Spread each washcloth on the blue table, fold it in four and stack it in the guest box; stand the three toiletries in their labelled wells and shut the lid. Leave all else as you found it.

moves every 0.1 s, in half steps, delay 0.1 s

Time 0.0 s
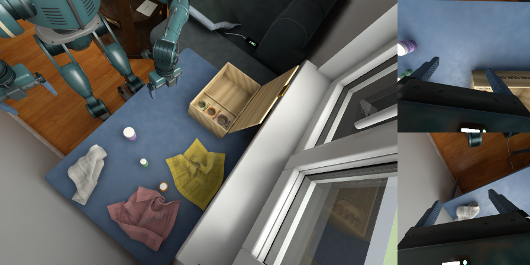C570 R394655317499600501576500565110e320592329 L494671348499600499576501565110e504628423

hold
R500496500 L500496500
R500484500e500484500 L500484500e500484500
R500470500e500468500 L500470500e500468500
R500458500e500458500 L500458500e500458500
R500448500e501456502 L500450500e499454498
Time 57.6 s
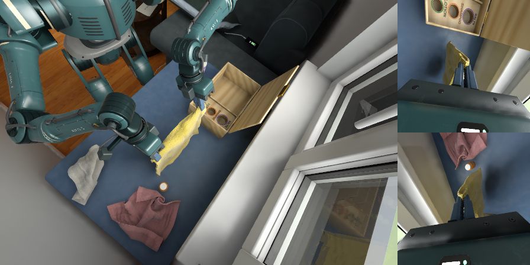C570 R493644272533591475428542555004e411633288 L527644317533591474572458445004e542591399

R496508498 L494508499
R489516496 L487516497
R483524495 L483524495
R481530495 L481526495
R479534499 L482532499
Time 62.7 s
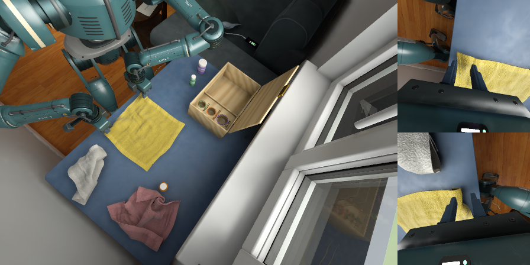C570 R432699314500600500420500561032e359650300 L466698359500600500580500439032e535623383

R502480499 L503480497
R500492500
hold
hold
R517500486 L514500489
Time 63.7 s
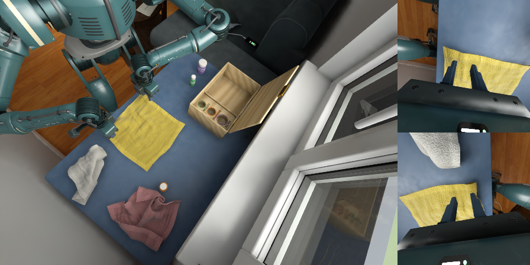C570 R444695304500600500420500561032e372654296 L477695350500600500580500439032e540619388

R574500438 L574502445
R576500439 L574500443
R575500440 L571500445
R570500444 L567502449
R559500450 L560502454
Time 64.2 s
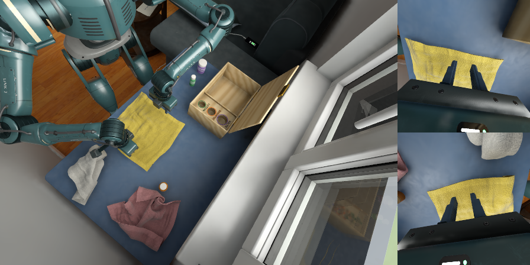C570 R463695288500600501420499561032e392654293 L497695335500600500580500439032e542619392

R551502459 L551504461
R543514468 L542514469
R537524473 L536524474e494510492
R530532476 L529532479e492512491
R522532482 L522532482
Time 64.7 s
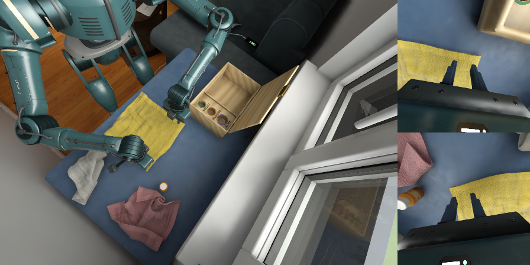C570 R476699278500600500420500561032e404653294 L509699326500600500580500439032e541622390

R511520491 L511522491
R505506496
hold
L500498500
hold
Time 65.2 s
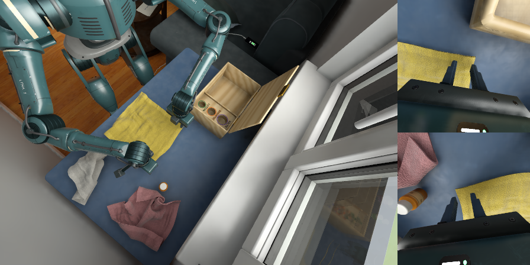C570 R478702276500600500420500561032e406653295 L511702324500600500580500439032e541624390

hold
R498510501 L502508499
R498520501 L503518497
R498528501 L502524499
R498528501 L502526499
R498524501 L502522499
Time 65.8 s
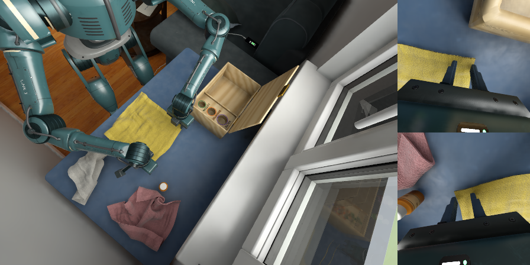C570 R478708277500600500420500561032e405655296 L512707324500600500580500439032e540627389

R500518500 L503516497
R500512500 L502510499
hold
hold
R500504500501500502492 L501508502500500500492
hold
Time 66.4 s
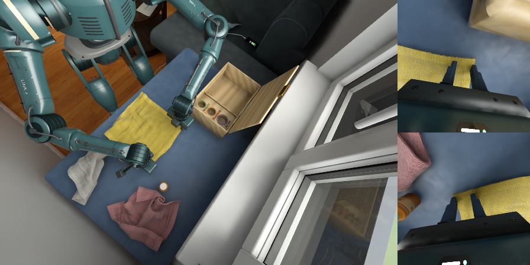C570 R477710277500600500420500561032e405656296 L512708323500600500580500439031e540628389

L501508502502500499490
hold
R500502500500500500503 L501508502500500500509
hold
hold
